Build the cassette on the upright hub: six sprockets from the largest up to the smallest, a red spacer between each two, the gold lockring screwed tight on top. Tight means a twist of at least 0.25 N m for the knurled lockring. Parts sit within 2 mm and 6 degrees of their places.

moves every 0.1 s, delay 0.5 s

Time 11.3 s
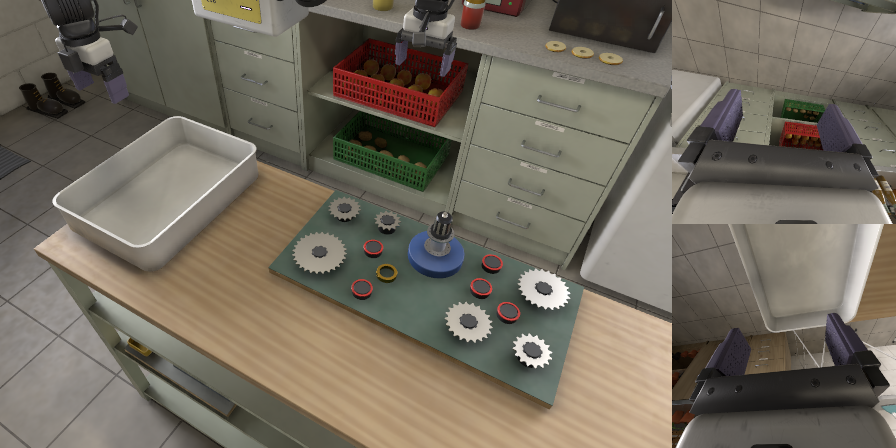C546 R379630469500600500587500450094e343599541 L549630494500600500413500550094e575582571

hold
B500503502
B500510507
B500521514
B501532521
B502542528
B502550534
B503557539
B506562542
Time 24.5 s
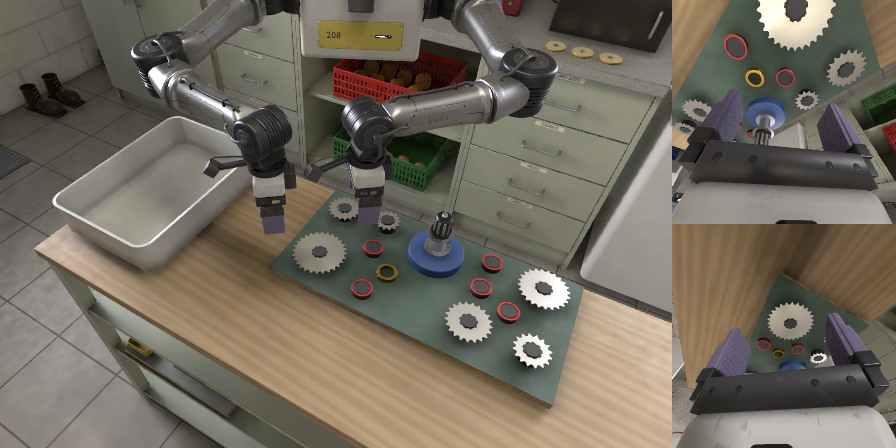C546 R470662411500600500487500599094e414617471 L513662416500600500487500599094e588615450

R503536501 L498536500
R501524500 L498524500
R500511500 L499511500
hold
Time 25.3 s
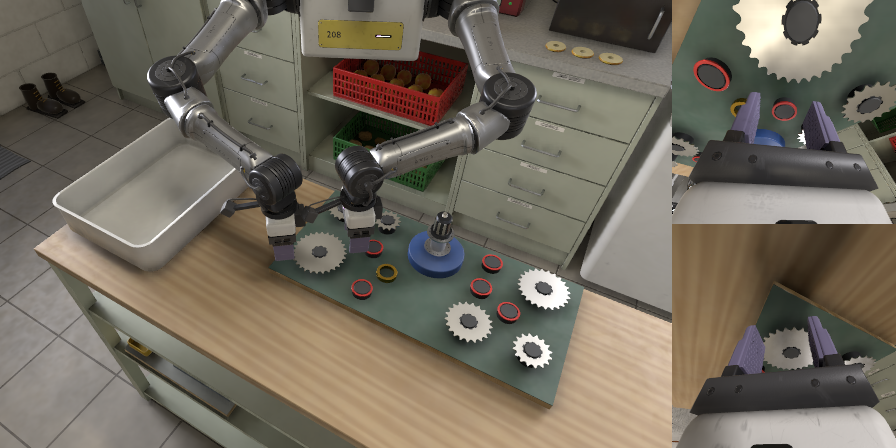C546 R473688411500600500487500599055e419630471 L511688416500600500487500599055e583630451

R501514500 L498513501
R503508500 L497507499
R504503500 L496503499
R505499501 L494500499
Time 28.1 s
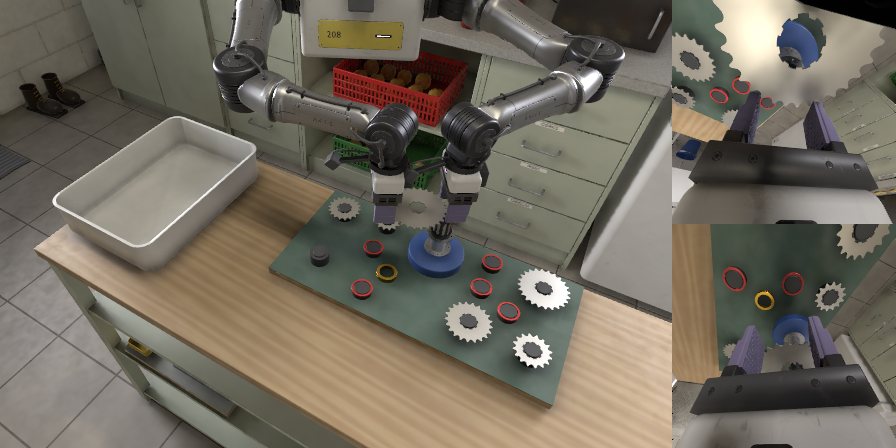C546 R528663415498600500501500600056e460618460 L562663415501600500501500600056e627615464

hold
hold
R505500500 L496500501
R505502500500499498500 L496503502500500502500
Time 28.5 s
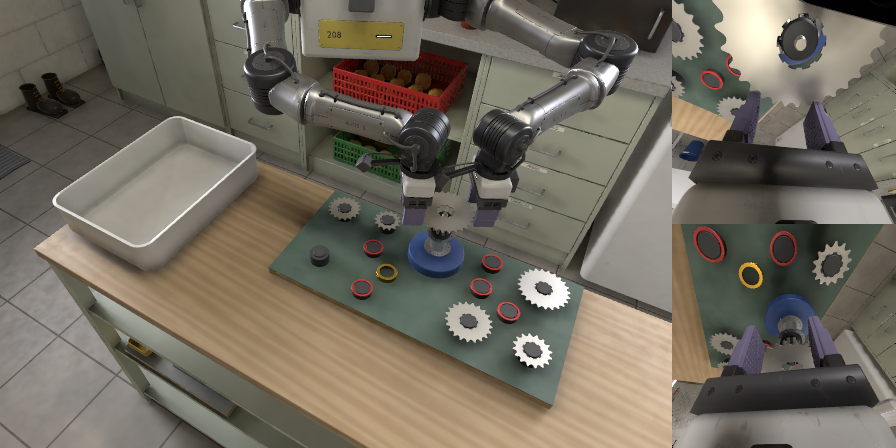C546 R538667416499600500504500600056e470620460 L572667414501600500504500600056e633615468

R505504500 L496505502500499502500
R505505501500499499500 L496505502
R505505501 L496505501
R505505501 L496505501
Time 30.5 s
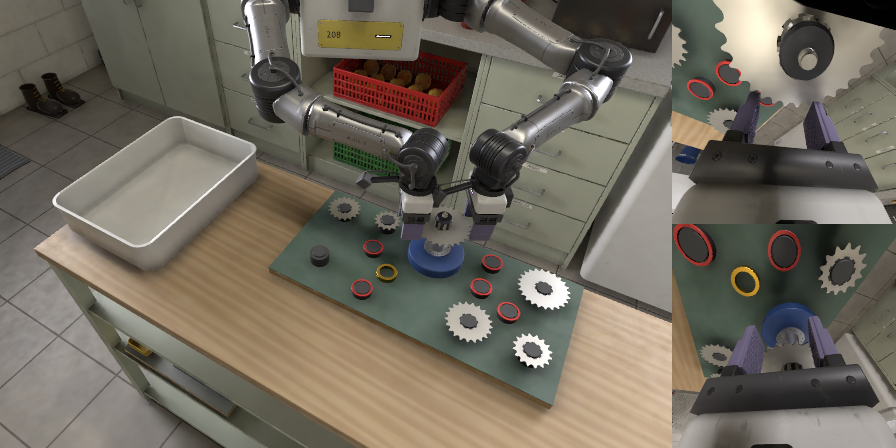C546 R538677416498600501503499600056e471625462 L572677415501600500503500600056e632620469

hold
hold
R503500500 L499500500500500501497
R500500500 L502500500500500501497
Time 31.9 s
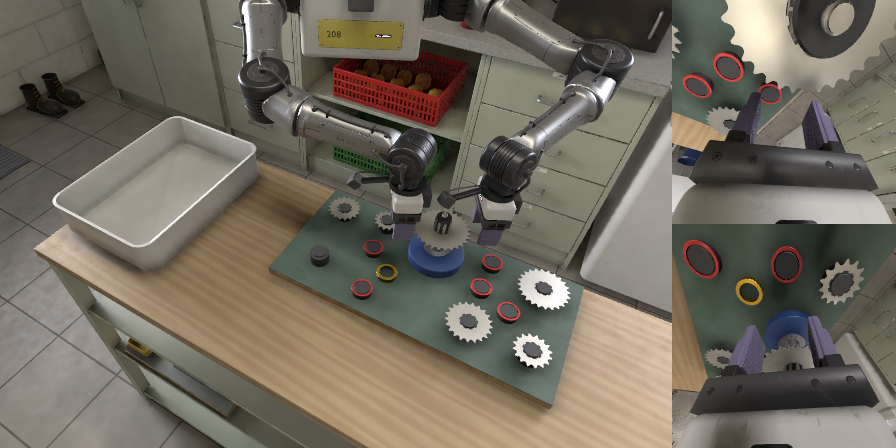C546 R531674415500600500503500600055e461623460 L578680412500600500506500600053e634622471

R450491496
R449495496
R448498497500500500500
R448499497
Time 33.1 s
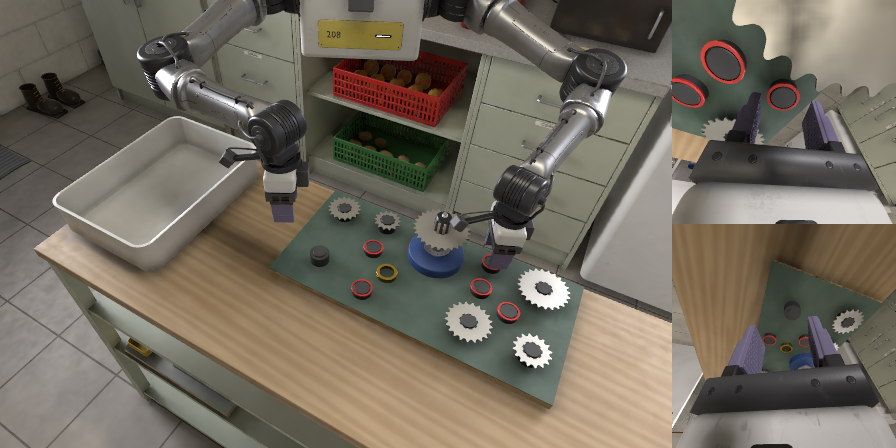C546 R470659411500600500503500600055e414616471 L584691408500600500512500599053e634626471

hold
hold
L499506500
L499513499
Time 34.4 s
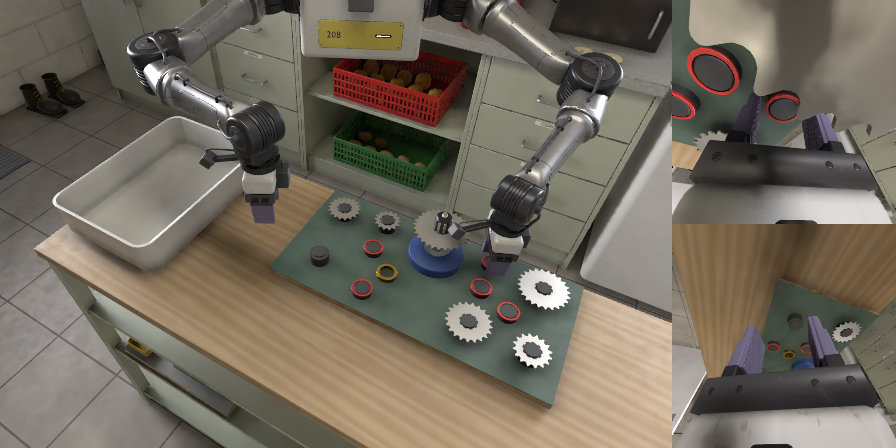C546 R467660411500600500503500600055e412616472 L584697408500600500512500599053e632628470

hold
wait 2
L500499500
L500494500
L499487500
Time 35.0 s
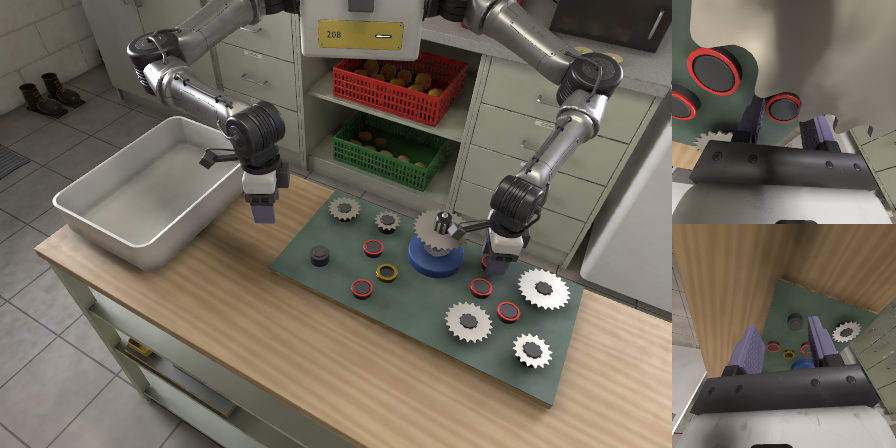C546 R467660411500600500503500600055e412616472 L584697408500600500512500599041e632628470

L496474501500503500500
L492464502500505500500
L488456503500506500500
L485453504501507500500e500477496
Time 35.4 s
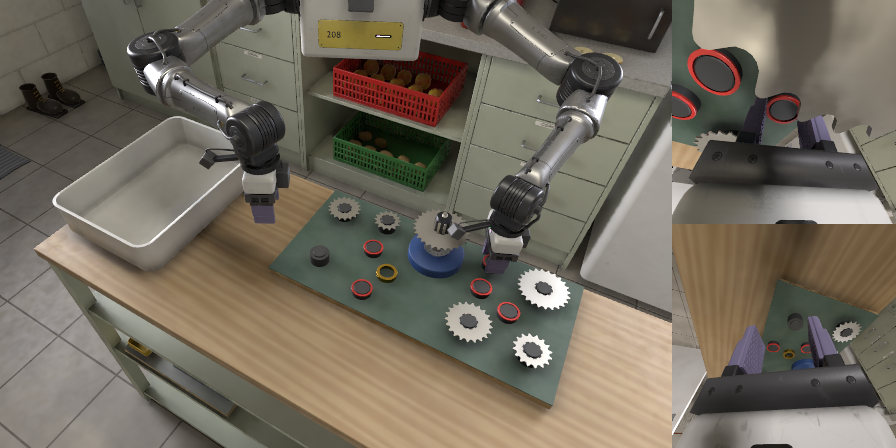C546 R467660411500600500503500600055e412616472 L584696408500600500512500599040e632628470

L482453504501508500500
L478455505500509500500
L471462507500511500500
L464471509500513500500
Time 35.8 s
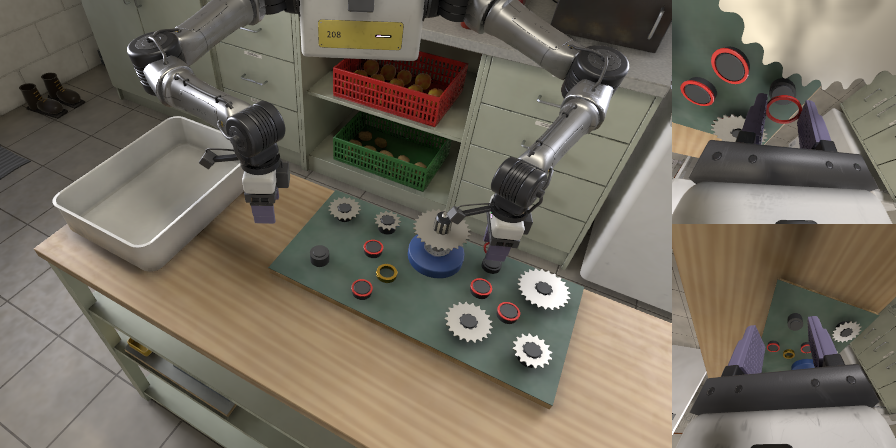C546 R467660411500600500503500600055e412616472 L581682409500600499517501598040e634622470

L458488510501513500500
L459503510500510500500
L471514507500507500500e485504491
L486516504500506500500
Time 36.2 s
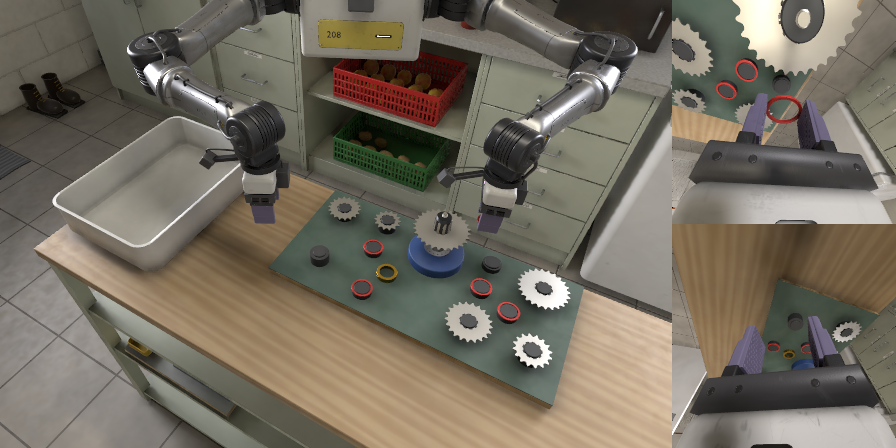C546 R467660411500600500503500600055e412616472 L570662412500600500533500594040e631614467

L496510501
hold
L500501500
hold
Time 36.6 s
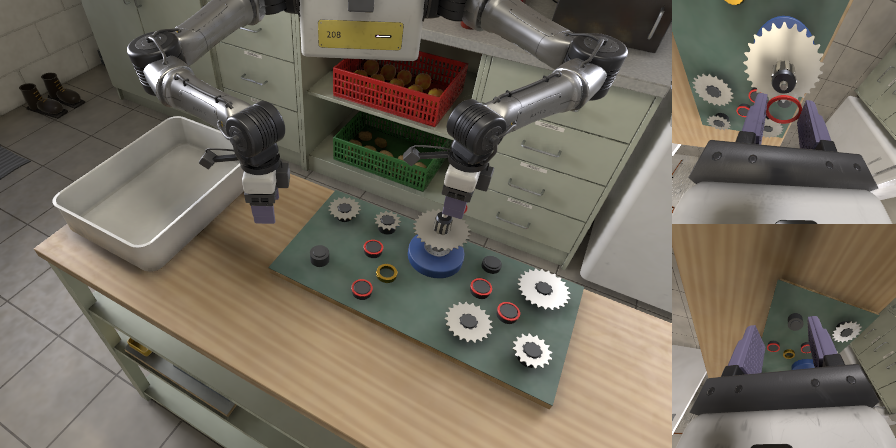C546 R467660411500600500503500600055e412616472 L556664415500600500545500589040e623614462

hold
hold
L499504500
L499509500
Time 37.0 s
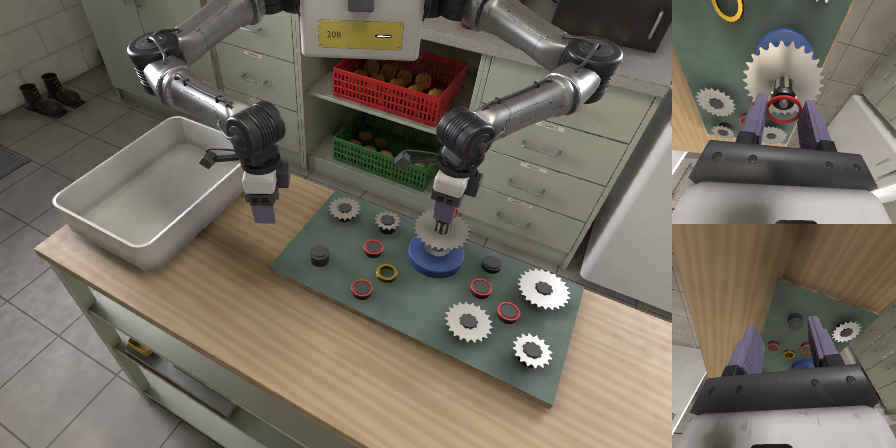C546 R467660411500600500503500600055e412616472 L555666415500600500547500588040e622615462

L499511500
L500509500500498500500
L500506500500486500500
L500504500500472500500
L500502500500465500500
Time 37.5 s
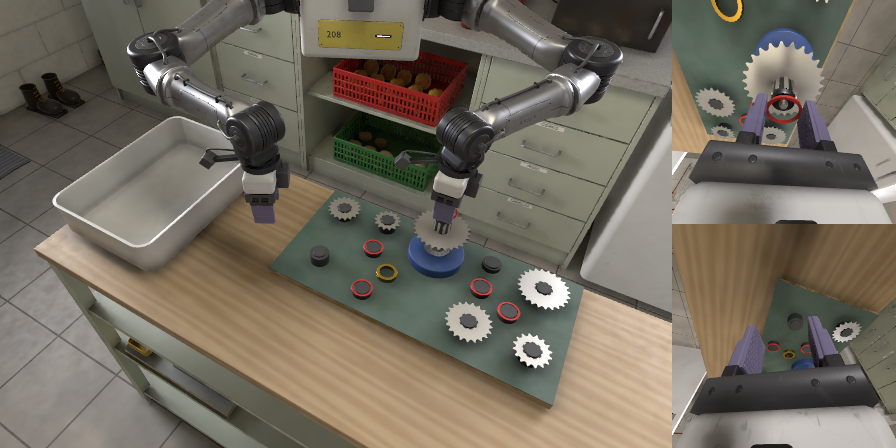C546 R467660411500600500503500600055e412616472 L555667415500600500547500588040e622616461

L500502500500464500500
L500503500500464500500e500501500
L500505500500466500500
L501507500500479500500
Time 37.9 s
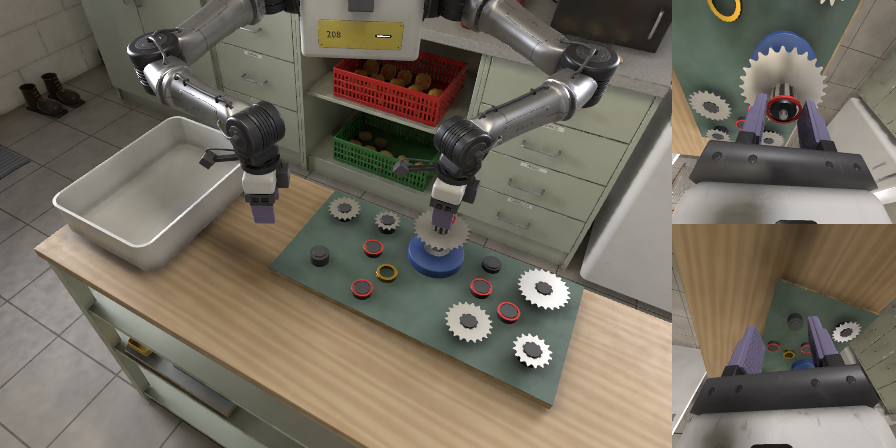C546 R467660411500600500503500600055e412616472 L555670415500600500535500594040e622618462

L501511500500492500500
L501515500
L501515500
L501509500
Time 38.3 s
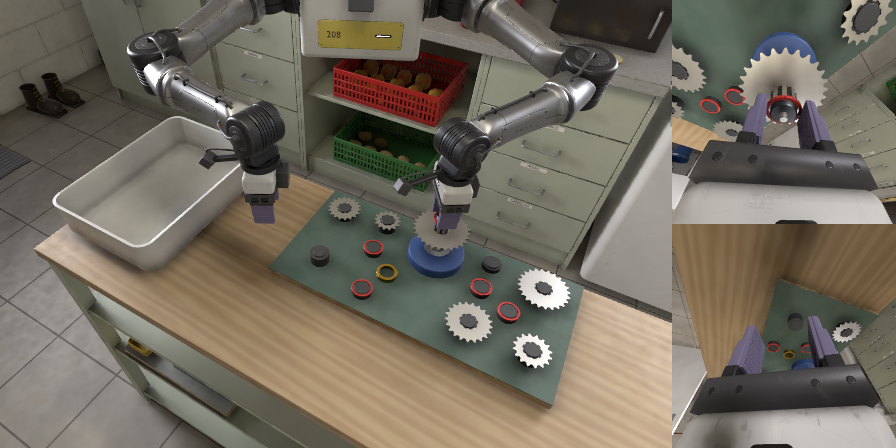C546 R467660411500600500503500600055e412616472 L555671415500600500484500599040e622619462

hold
hold
hold
L501500500500500499514
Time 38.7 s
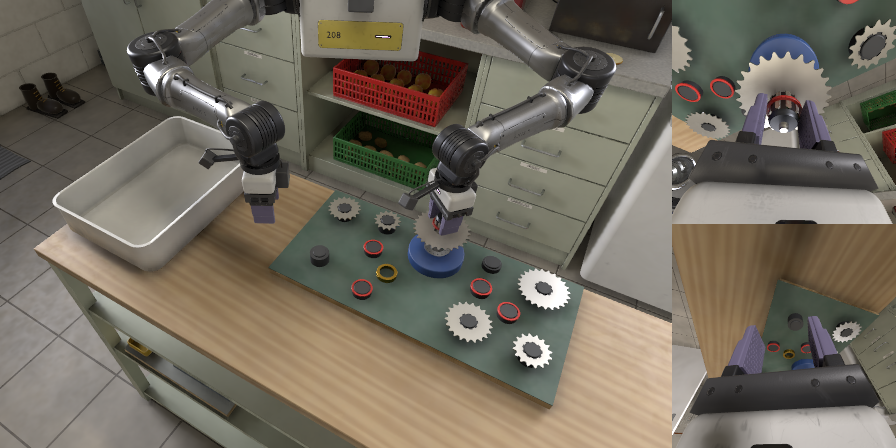C546 R467660411500600500503500600055e412616472 L555676415500600500471500596040e622622462

hold
hold
hold
hold
hold
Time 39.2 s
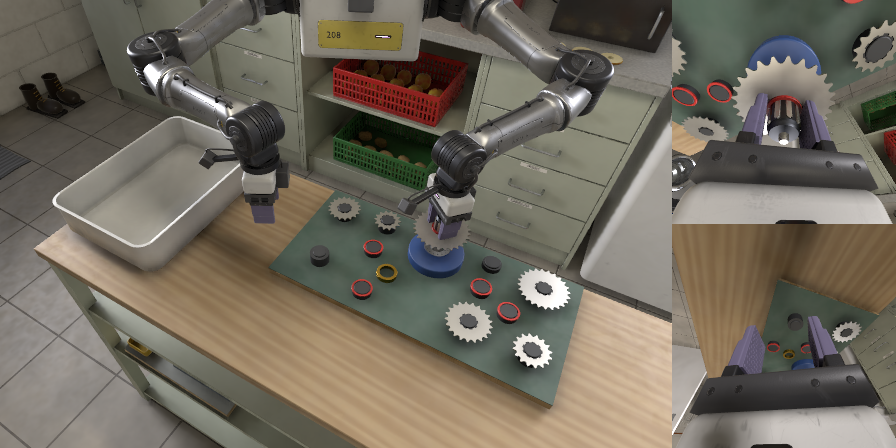C546 R467660411500600500503500600055e412616472 L555678415500600500471500596040e621622462

L499496500
L499490500
L500488500
hold
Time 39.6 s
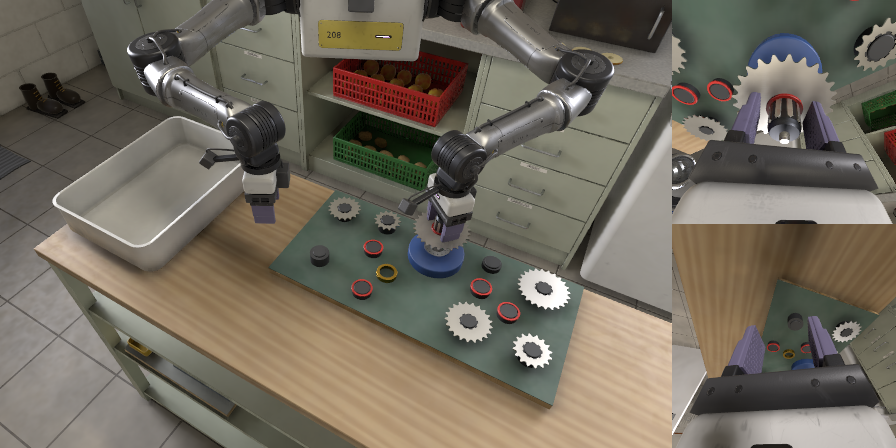C546 R467660411500600500503500600055e412616472 L555678415500600500471500596054e621622462

hold
hold
L500489499498501500468
L501476498495502500500
L505461497490503499500e512478505
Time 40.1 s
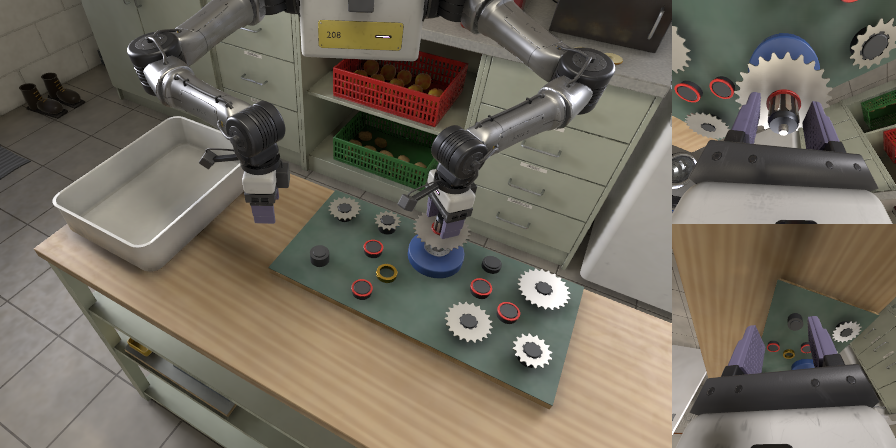C546 R467660411500600500503500600055e412616472 L555674415500600500471500596054e622620462

L510454496486505499500e515474507
L521456494482507498500
L532468492479508498500
L541487491477508498500
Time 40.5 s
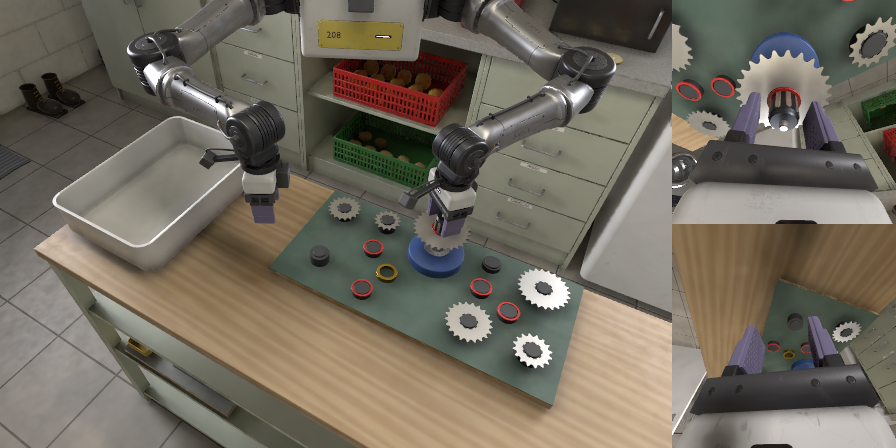C546 R467660411500600500503500600055e412616472 L555671415500600498472502596054e623618462

L545508490478508497500
L544525491481507497500
L541532492483507498500
L537537493485506499500
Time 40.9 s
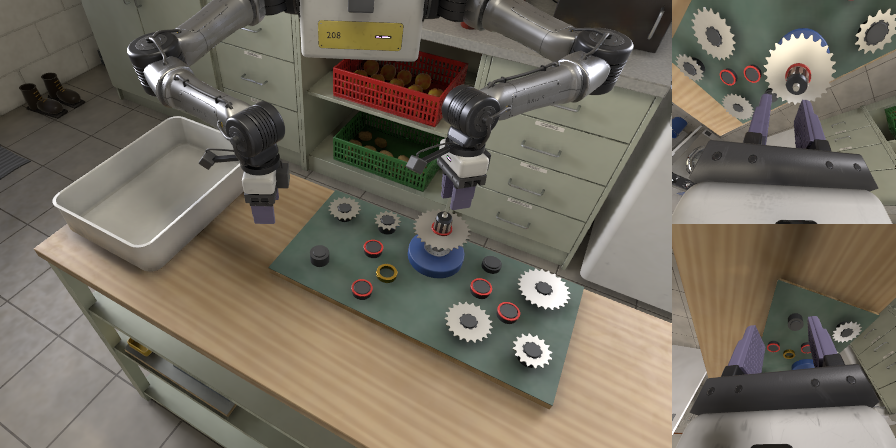C546 R467660411500600500503500600055e412616472 L561654413501597476480524595022e633610468

L536540494487505499500e519514527
L533541494487504499500e515512523
L532541494487504499500
L531541494486505499500
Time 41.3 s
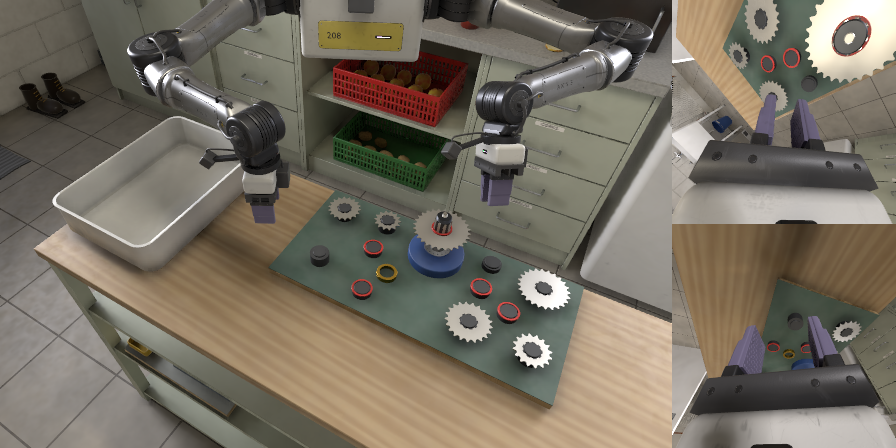C546 R467660411500600500503500600055e412616472 L579658409500585448491552585022e647615482

L530539494486505499500
L523531496489504499500
L516521497492503499500
L508510498
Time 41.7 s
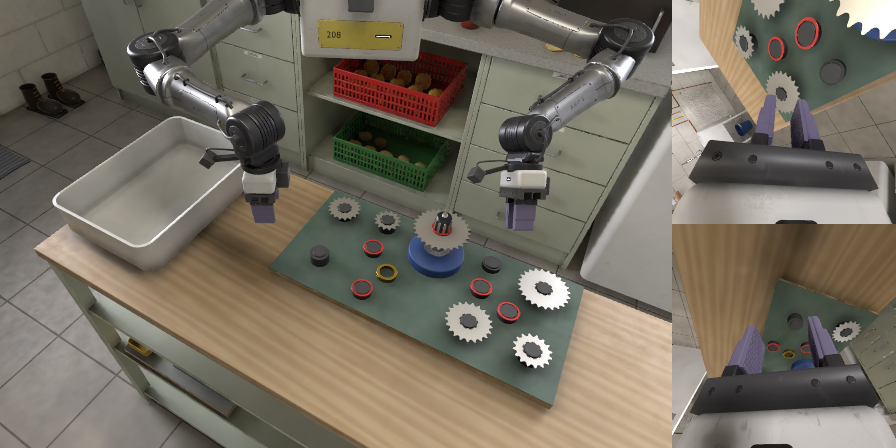C546 R467660411500600500503500600055e412616472 L595676406497572431499569572022e654621492

L503505500
hold
hold
L499503495
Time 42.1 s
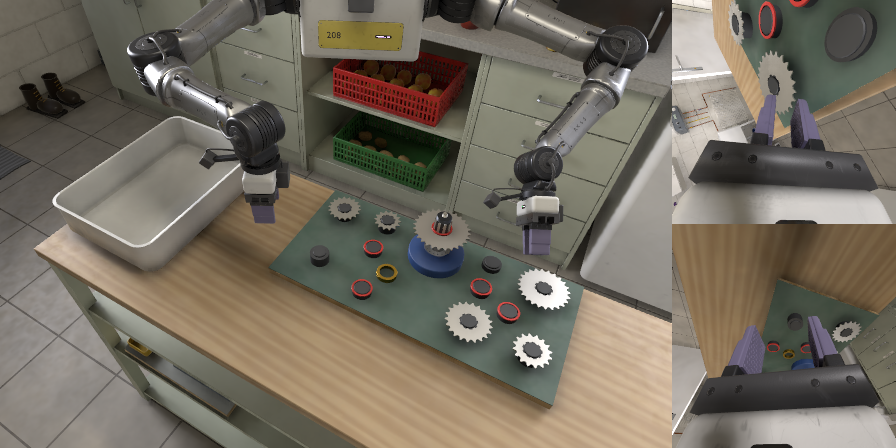C546 R467660411500600500503500600055e412616472 L605688404493561421504579561022e656627498

L499506490
L499508488
L499508489
L499507490
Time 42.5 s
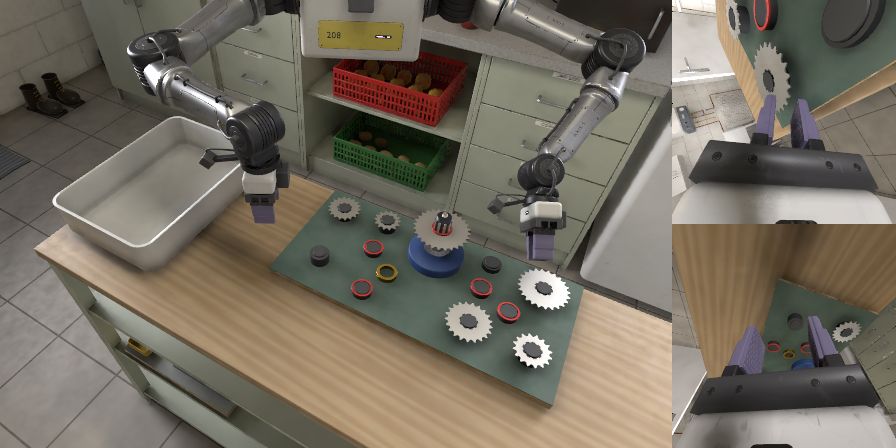C546 R467660411500600500503500600055e412616472 L606690404493559420505581559022e656628498

L499506491
L499504494
hold
hold
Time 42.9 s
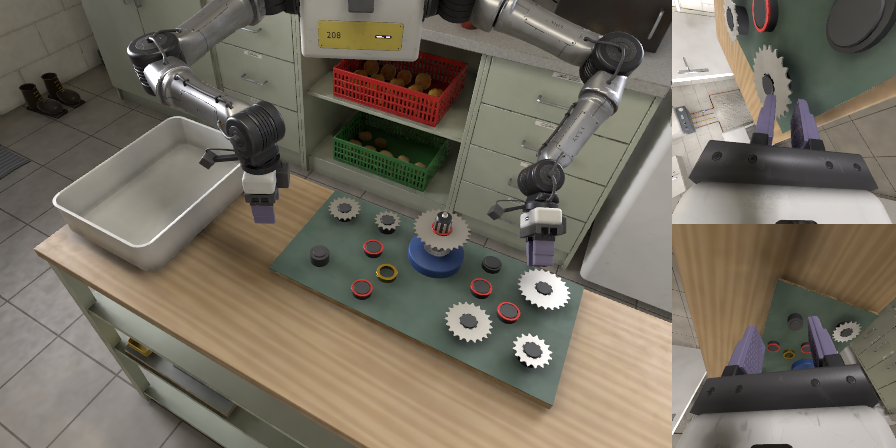C546 R467660411500600500503500600055e412616472 L606693400493559420505581559022e654630495

hold
L500499500500500500478
hold
hold
